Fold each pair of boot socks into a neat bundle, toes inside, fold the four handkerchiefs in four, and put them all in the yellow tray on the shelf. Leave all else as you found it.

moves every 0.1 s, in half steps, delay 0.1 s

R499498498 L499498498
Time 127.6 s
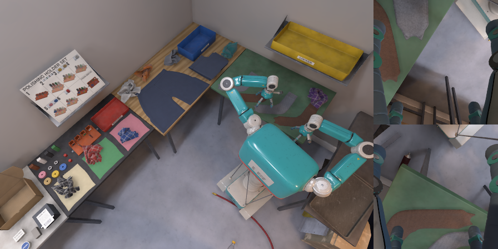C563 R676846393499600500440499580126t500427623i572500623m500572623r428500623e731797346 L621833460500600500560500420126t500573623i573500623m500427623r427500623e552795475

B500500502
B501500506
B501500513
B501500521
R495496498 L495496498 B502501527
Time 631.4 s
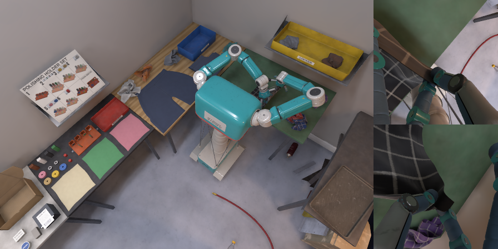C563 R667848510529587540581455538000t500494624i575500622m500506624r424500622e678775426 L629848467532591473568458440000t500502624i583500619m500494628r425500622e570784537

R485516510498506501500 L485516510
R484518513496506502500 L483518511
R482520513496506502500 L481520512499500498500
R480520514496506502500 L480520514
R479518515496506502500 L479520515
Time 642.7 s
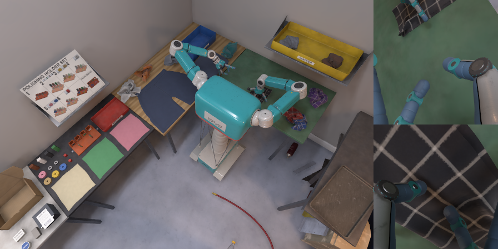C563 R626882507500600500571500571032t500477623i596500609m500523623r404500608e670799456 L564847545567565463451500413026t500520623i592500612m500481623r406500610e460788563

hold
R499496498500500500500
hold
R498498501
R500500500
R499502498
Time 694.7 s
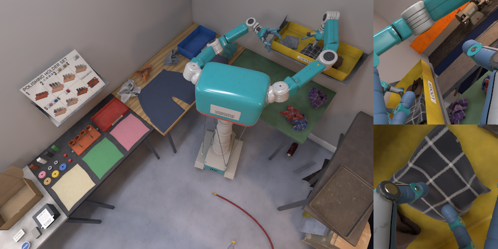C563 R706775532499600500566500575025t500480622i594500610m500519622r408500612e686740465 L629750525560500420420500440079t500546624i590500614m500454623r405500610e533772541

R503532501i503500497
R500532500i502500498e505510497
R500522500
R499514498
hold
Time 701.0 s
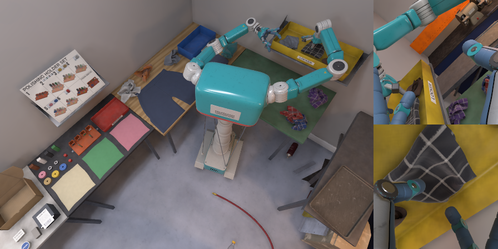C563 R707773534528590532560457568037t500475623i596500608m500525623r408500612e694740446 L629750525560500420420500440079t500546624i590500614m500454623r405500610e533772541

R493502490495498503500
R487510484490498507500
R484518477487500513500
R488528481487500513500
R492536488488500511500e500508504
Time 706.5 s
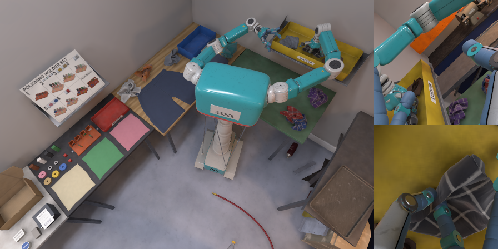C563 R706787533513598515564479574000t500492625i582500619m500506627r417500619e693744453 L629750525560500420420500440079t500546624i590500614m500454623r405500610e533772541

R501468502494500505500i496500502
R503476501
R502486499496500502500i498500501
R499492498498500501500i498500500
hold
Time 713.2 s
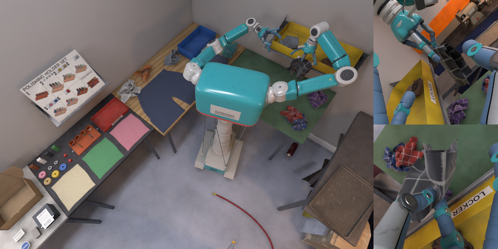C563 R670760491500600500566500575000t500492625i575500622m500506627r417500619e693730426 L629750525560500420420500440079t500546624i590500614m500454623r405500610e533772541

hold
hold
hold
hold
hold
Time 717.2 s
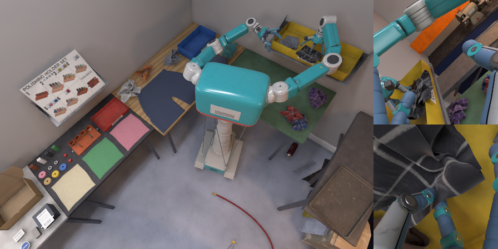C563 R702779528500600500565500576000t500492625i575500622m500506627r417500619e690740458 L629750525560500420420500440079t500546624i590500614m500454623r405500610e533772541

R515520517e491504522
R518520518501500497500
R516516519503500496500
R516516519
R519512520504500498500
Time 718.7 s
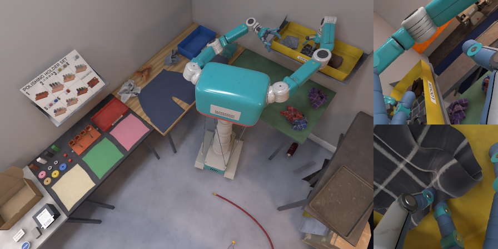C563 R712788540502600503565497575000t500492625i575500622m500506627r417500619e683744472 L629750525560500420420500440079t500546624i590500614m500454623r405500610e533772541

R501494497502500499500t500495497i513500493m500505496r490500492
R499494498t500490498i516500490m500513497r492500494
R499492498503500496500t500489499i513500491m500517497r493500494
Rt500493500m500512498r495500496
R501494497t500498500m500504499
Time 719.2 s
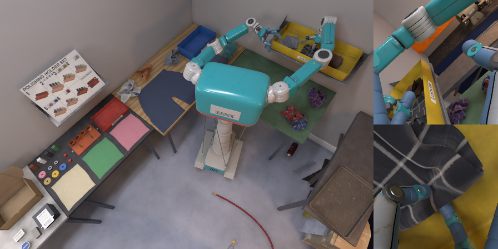C563 R713787540504600504565494575021t500483623i594500611m500517624r406500611e684744471 L629750525560500420420500440079t500546624i590500614m500454623r405500610e533772541

R502494499502500499500r497500497
Rr498500498
hold
Rr498500498
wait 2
R501496502502500499500
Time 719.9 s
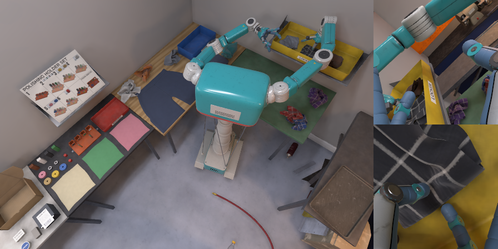C563 R713787540505600505565493575023t500482623i596500609m500518623r405500610e684744470 L629750525560500420420500440079t500546624i590500614m500454623r405500610e533772541

R504492504505500497500
R506488508508500494500
R506482508509500491500
R503470505508500494500
R500458500506500495500
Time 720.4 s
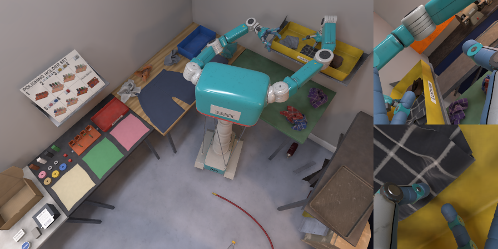C563 R715784542510599511565486575023t500482623i596500609m500518623r405500610e684743469 L629750525560500420420500440079t500546624i590500614m500454623r405500610e533772541

R497456495
R496458493
R492460488
R484462481498500501500
R478466473
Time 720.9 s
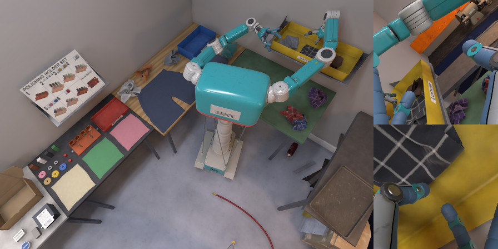C563 R713774541511599512565483574023t500482623i596500609m500518623r405500610e684739468 L629750525560500420420500440079t500546624i590500614m500454623r405500610e533772541

R476470470499500503500
R477476471499500503500
R478482475e510488475
R484486481498500501500e504488482
R489490488e502490490
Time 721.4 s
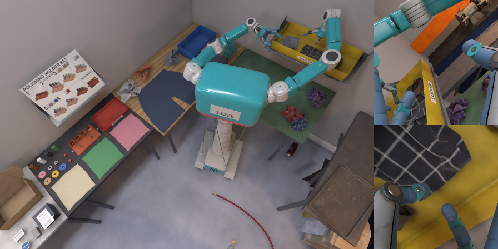C563 R708768534510599511565485575023t500482623i596500609m500518623r405500610e687735460 L629750525560500420420500440079t500546624i590500614m500454623r405500610e533772541

Re502498495
R498496496
hold
hold
R495498494498500501500t500495500m500505500
R489498488t500487500m500513500
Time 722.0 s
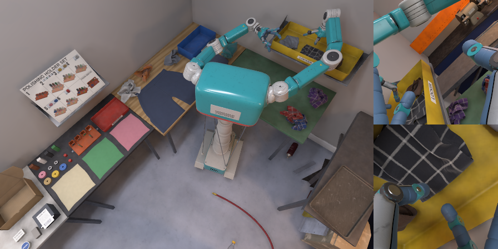C563 R707767533510599511565486575023t500482623i596500609m500518623r405500610e688734459 L629750525560500420420500440079t500546624i590500614m500454623r405500610e533772541

R482498478496500504500m500513500
R475496468495502507500t500492500
R469496460493502508500
R464496455491500509500
R464498460490500507500
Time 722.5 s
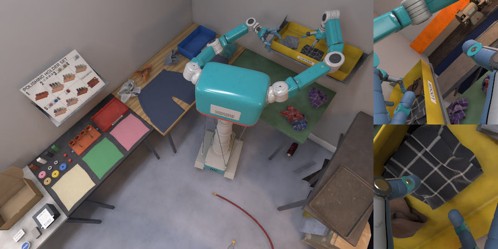C563 R702767527505600506566492575049t500469623i596500609m500531623r405500610e690734454 L629750525560500420420500440079t500546624i590500614m500454623r405500610e533772541

R469498466492500506500
R478498475494500505500
R487496484
R494496492
hold
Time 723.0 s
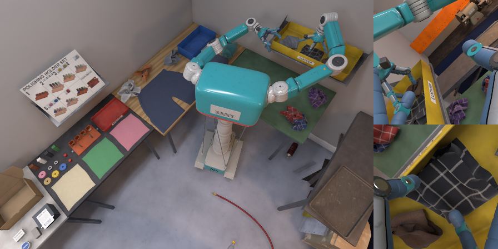C563 R695767519500600500566500575050t500468623i596500609m500532623r405500610e691734449 L629750525560500420420500440079t500546624i590500614m500454623r405500610e533772541

hold
hold
R496498491t500502500m500497500r499500499 L495498498t500492500i506500495m500508500r498500498
R490496485t500506499i499500501m500490498r500500499 L487502497500498500500t500489500m500512500
R483494471t500502499i500500499m500497499r499500499 L476506496500496500500t500488500m500512500
R475492459t500507498i499500501m500490497r499500499 L463510498500494500500t500487500m500512500r498500498
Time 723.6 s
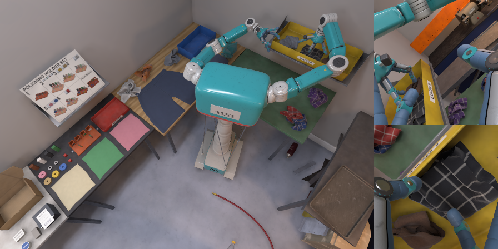C563 R693767517500600500566500575042t500472622i596500609m500527622r407500611e692734448 L627751525561500420420500439063t500538624i594500610m500462623r406500610e532773542

R470492446t500498501i501500499m500504501r497500497 L453516499500492500500m500510500
R469494437499500503500i503500497 L445522498500490500500t500495498m500507498r499500499
R469494435i502500498m500506502r498500498e505492439 L443528497500490500500t500496500m500503500r498500498
R474496435i502500498e502490436 L444532499500490500500t500497499m500504499
R479500437i503500497r498500498 L445534503500490500500t500493498i499500501m500509497r499500499
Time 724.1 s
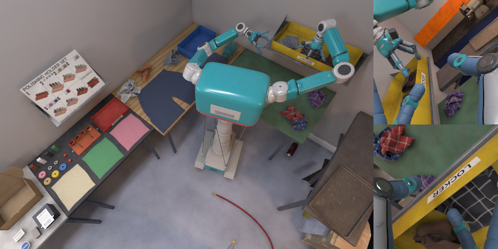C563 R686766502500600500566500575045t500471623i594500610m500529623r408500612e694732434 L614758525567500426426500433040t500526623i596500609m500473623r407500611e516784547

R486504440i503500497r496500496 L445536503499490498500t500499500i500500499m500501500r497500497
R493514441 L446542505501490497500t500496499i499500501m500505499r498500498
R496526439 L446548505502490499500t500502501i501500499m500498502r497500497
R500538437 L446552505500492500500t500502501i503500497r498500498
R505544439 L449554506500492500500i502500498r498500498
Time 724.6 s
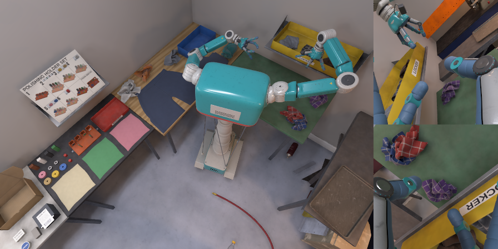C563 R683771486500600500566500575046t500470623i594500610m500530623r408500612e694733418 L600770526574500433433501426032t500523622i594500610m500477622r408500612e497795546

R508552440 L452556506500490500500i502500498r498500498
R510556444 L454556506500490500500m500499500r498500498
R510556448 L458556505500490500500i503500497r498500498e443530475
R512554453 L462556504500492500500
R512552458 L464554505500494500500
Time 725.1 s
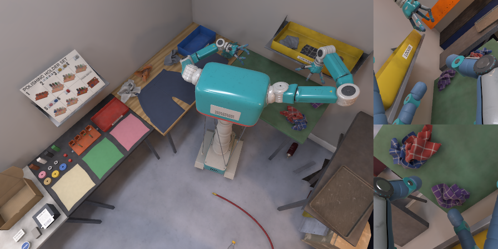C563 R685784473500600500566500575046t500470623i594500610m500530623r408500612e690734400 L589784528580500439439500420035t500524623i594500610m500476623r410500613e481806540

R512554462501500502500 L468552503500496500500r496500497
R512556465 L470552502500496500500
R513558464 L470552504500496500500
R514560466 L470552504500496500500r497500497e479534463
R512562467 L474552502501496502500r497500497e484536459
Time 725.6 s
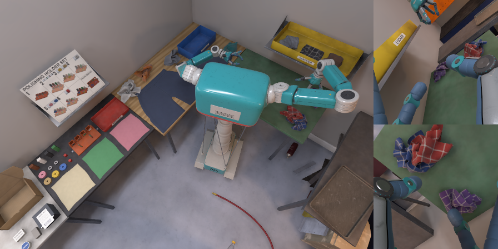C563 R690802462499600500566500575046t500470623i594500610m500530623r408500612e685734391 L580800530583500444444500417036t500524623i594500610m500475623r407500611e471813532

R512564470 L476552501500496500500r497500497
R512566471 L479552502500496500500e490530462
R512568476 L479552502500496500500e495532460
R512566479 L482548500500496500500e497528463
R511566481 L485548501e501526466
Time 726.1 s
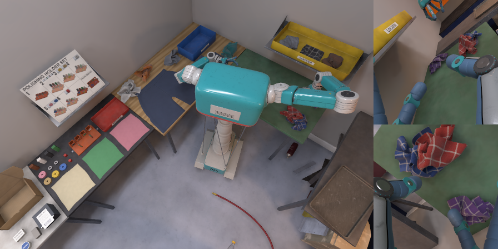C563 R693820454500600500566500575046t500470623i594500610m500530623r408500612e685734390 L573815531585500447447500415036t500524623i594500610m500475623r407500611e468822521

R509566482 L487546500500498500500e506528463
R508566485 L487546502500496500500e509526464
R507566487 L491544500e519532457
R505566488 L491542500500498500500e534538447
R506564490 L493538499e545540439
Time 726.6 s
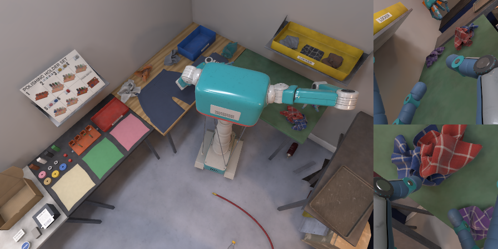C563 R696837451500600500566500575046t500470623i594500610m500530623r408500612e689737395 L571827532586499449449501414036t500524623i594500610m500475623r407500611e470830511

R505554493 L495532498500498500500e552534443
R502544495 L497526499e551526450
R501528497 L499516498499498503500e540516464
R501516497 L499508498e527510478
R501506497 L499502498e512504489
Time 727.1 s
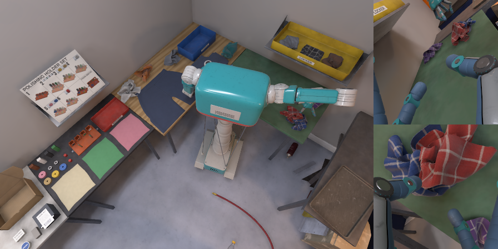C563 R697851449500600500566500575046t500470623i594500610m500530623r408500612e693742402 L569835532587500451451500413036t500524623i594500610m500475623r407500611e483838498

hold
hold
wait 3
L501496502
hold
hold
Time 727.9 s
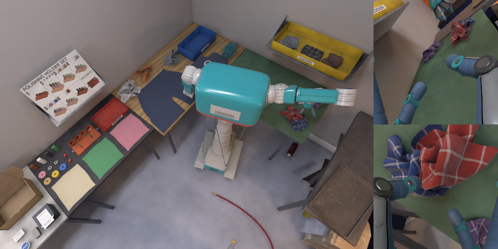C563 R697852449500600500566500575046t500470623i594500610m500530623r408500612e693743403 L569836532587500451451500413036t500524623i594500610m500475623r407500611e484838497

hold
R500504500501496502500
R498512501501494502500
R497526499500490500500
R496540497500486500500
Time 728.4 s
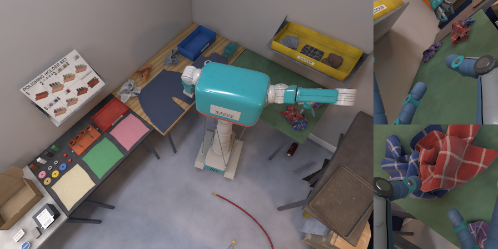C563 R697854449499600500564500577046t500470623i594500610m500530623r408500612e694744404 L569836532587500451451500413036t500524623i594500610m500475623r407500611e484838497

R496552497500480500500
R496560497500476500500
R497556499500478500500
R497546499502482499500e509532531
R497530499502488499500e506518526
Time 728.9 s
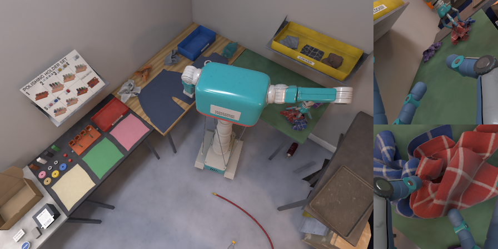C563 R696869449499600500548501588046t500470623i594500610m500530623r408500612e697752411 L569836532587500451451500413036t500524623i594500610m500475623r407500611e484838497

R497516499500492500500e504512516
R499506498
R499502498
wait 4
Rt500505500i502500498m500495500
hold
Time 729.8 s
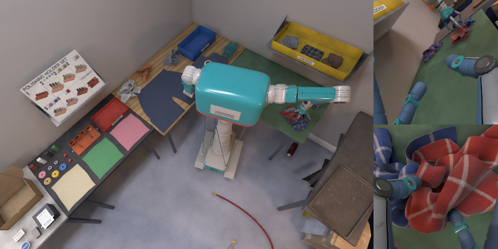C563 R696873449499600500544500590046t500470623i594500610m500530623r408500612e698755415 L569836532587500451451500413036t500524623i594500610m500475623r407500611e484838497

Rt500505500m500495500
Rt500505500m500495500
Rt500505500m500495500
Rt500505500m500495500
Rt500505500m500495500
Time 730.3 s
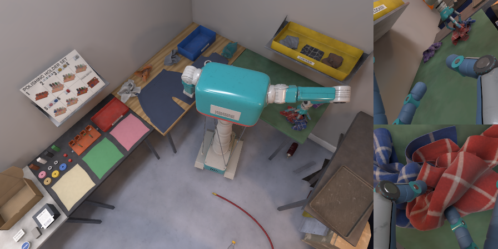C563 R696873449499600500544500590031t500478623i594500611m500523623r408500612e698755415 L569836532587500451451500413036t500524623i594500610m500475623r407500611e484838497

Rt500505500m500495500
Rt500505500m500494500
Rt500505500m500494500
Rt500505500m500494500
Rt500505500m500494500
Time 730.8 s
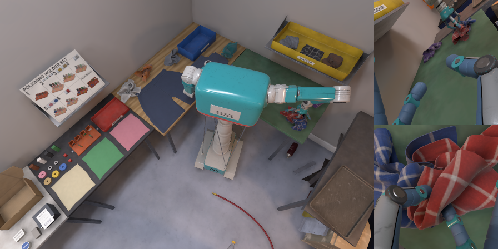C563 R696873449499600500544500590016t500486623i594500611m500516624r408500612e698755415 L569836532587500451451500413036t500524623i594500610m500475623r407500611e484838497

Rt500505500m500494500
Rt500505500m500493499
Rt500506500m500493499
Rt500506499m500492499
Rt500506499m500492501
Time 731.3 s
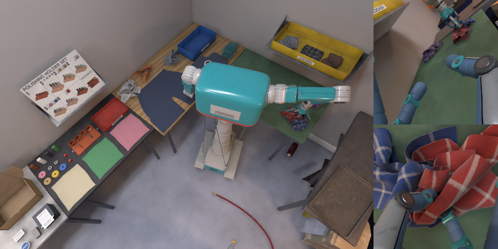C563 R696873449499600500544500590002t500493624i594500611m500508624r408500612e698755415 L569836532587500451451500413036t500524623i594500610m500475623r407500611e484838497

Rt500507499m500490500
Rt500506497i502500498m500489494
Rt500512493i500500499m500478489r498500498
Rt500518488i497500502m500470483r501500501
Rt500518489i495500504m500468483r503500503
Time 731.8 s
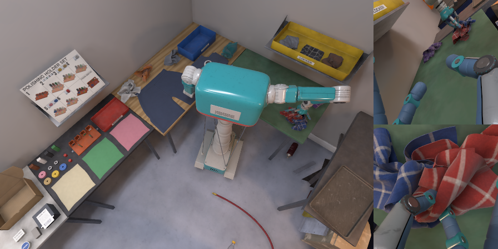C563 R696873449499600500544500590000t500495625i593500611m500508628r408500612e698755415 L569836532587500451451500413036t500524623i594500610m500475623r407500611e484838497

Ri496500503m500469482r504500503
Ri497500502r504500503
Rt500519488r504500503
hold
Ri501500499
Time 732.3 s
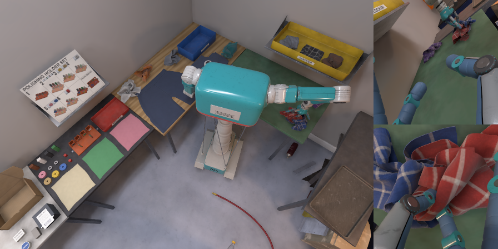C563 R696873449499600500544500590000t500494625i584500618m500507628r413500616e698755415 L569836532587500451451500413036t500524623i594500610m500475623r407500611e484838497

hold
hold
Ri503500498
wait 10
R500492500
R500484500
R497472499
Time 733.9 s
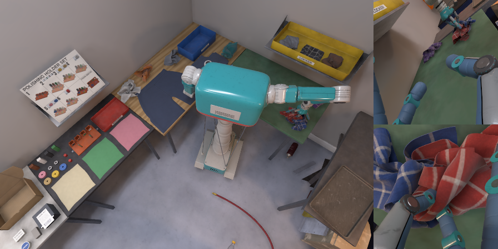C563 R696873449499600500544500590000t500494625i582500619m500507628r415500618e698755415 L569836532587500451451500413036t500524623i594500610m500475623r407500611e484838497

R496462500
R495448503
R494438505
R491434504
R487436506
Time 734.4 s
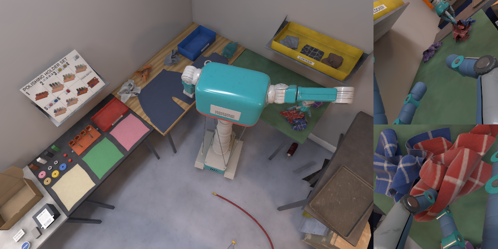C563 R695861450500600500544500590000t500494625i582500619m500507628r415500618e696748409 L569836532587500451451500413036t500524623i594500610m500475623r407500611e484838497

R488436508
R487436509501498497500
R485438510501494497500
R481438512500490500500
R479438515500488500500
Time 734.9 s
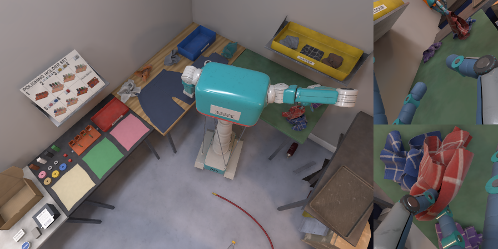C563 R691845452501600500542499591000t500494625i582500619m500507628r415500618e692740400 L569836532587500451451500413036t500524623i594500610m500475623r407500611e484838497

R477440516500488500500
R473444518500488500500
R471446519500488500500
R475454517500490500500
R480462514500494500500
